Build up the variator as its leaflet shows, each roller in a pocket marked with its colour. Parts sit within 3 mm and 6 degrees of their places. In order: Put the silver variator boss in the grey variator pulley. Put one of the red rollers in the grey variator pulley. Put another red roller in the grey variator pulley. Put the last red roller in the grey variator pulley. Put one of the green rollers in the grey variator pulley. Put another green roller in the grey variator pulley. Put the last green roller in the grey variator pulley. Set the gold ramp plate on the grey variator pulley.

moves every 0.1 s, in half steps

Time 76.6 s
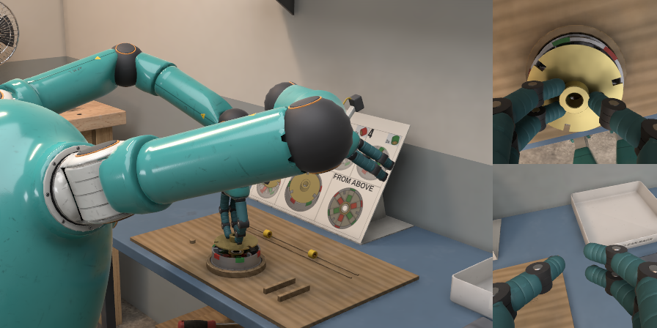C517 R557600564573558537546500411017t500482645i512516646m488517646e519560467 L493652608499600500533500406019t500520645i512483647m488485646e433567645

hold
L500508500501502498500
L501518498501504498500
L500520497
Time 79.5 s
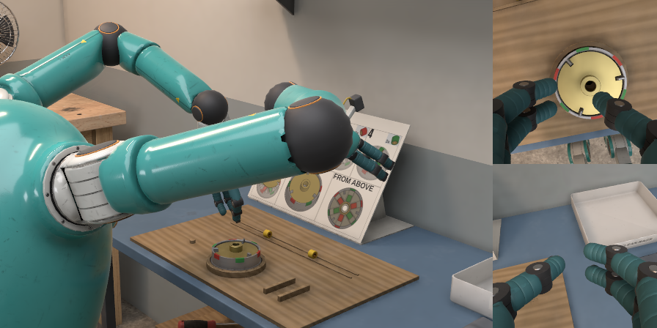C517 R557600563573557537546500411017t500482645i512516646m488517646e519560467 L491641612517598511540504408032t500525646i512476647m488476646e425556648

L465458564516484469500
L464464566516484469500
L464464566516486469500
L464464566516486469500
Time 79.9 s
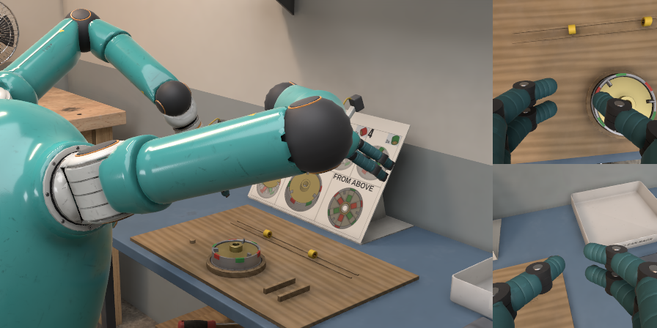C517 R557600563573558537546500411017t500482645i512516646m488517646e519560467 L483632626536590526551504414032t500525646i512476647m488476646e409550655

L464464566516484469500e428490525
L464466566516484469500e431496520
L468468561517484472500e437500519
L472472552513486477500
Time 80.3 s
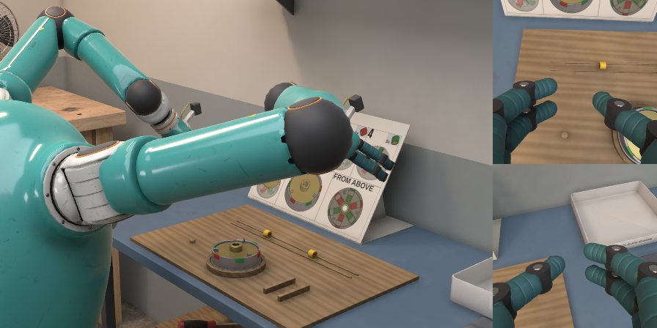C517 R557600563573558537546500411017t500482645i512516646m488517646e519560467 L476625640551576540561502421032t500525646i512476647m488476646e394549660

L484482531508492486500
L493496512
hold
L501500498500500500500
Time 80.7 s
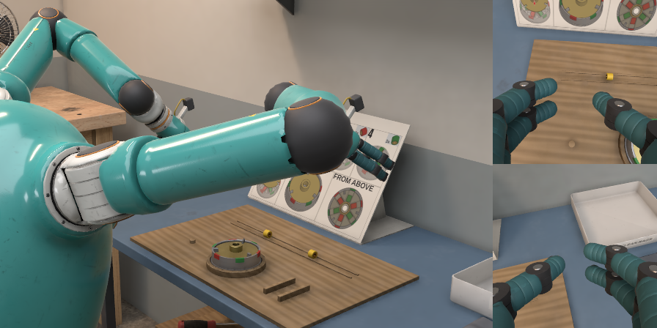C517 R557600563573557537546500411017t500482645i512516646m488517646e519560467 L474622645554571545564500423032t500525646i512476647m488476646e389550662

hold
L500500500
hold
hold
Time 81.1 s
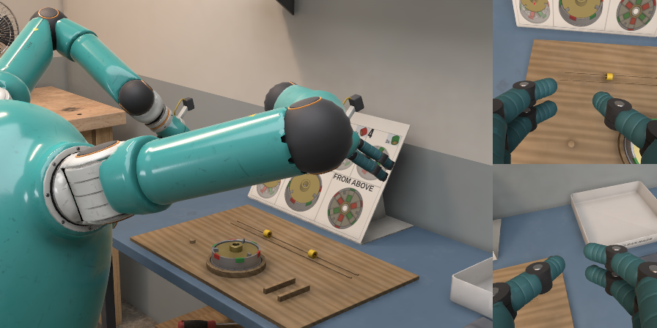C517 R557600563573558537546500411017t500482645i512516646m488517646e519560467 L474622645554571545564500423032t500525646i512476647m488476646e389550662

hold
hold
hold
hold
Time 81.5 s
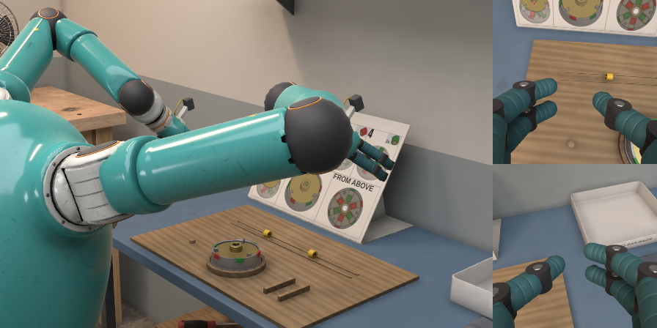C517 R557600563573558537546500411017t500482645i512516646m488517646e519560467 L474622645554571545564500423032t500525646i512476647m488476646e389550662

done
